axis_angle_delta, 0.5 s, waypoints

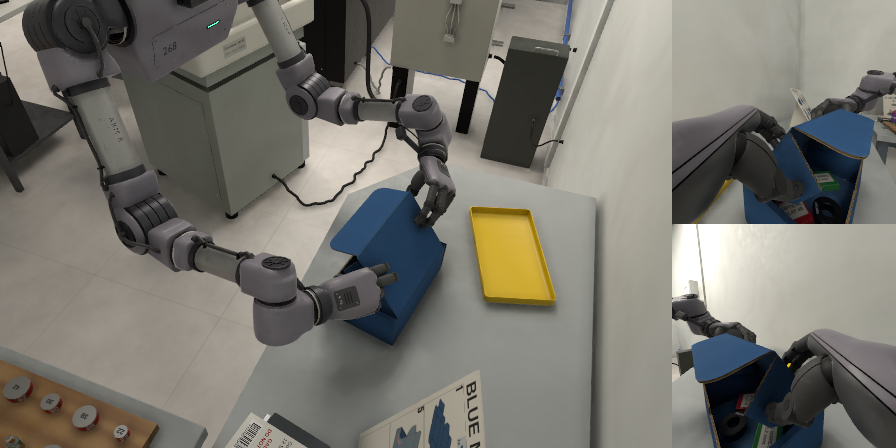R 565 -132 943, -8 75 -66, 78 46 43, 50, tips 15 15 124, 24 80 126, 5 79 125, -11 41 64, -27 38 58. L 565 60 944, -9 -74 -66, -77 48 -43, 54, tips 15 -12 125, 24 -81 125, 5 -82 125, -11 -40 66, -27 -37 60. Base. Camera 822 -682 1695, -36 60 -71, 85 52 1

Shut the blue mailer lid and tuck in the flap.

right position: -3.5 -2.0 -2.7; gripper: 4.8; thumb: 0.1 0.1 0.0; index: 0.0 -0.2 0.0; middle: 0.0 0.0 0.0; ring: 0.0 0.0 0.1; little: 0.0 0.0 0.1
left position: -3.5 1.9 -2.7; rotation: -0.27 0.92 -0.29 0.1; gripper: 5.1; thumb: 0.1 -0.2 -0.1; index: 0.0 0.2 0.0; middle: 0.0 0.0 0.0; ring: 0.0 0.0 0.1; little: 0.0 0.0 0.0
